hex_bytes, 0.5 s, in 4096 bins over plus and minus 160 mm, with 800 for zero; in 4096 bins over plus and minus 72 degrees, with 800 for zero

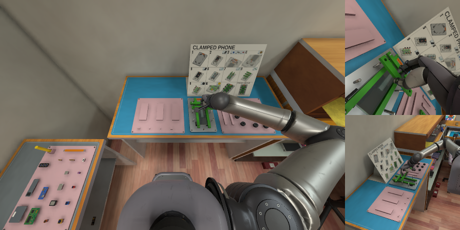R 173 525 369, 4 100 1, -5 -1 100, 11, tips 13 27 105, 20 51 105, 5 50 106, -8 36 47. Base. Head 0 59. Camera 602, 0 86 52, 100 0 0

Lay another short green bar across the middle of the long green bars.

8067FC83B800800800FFF800800800800800800800800800800800800800800800800800
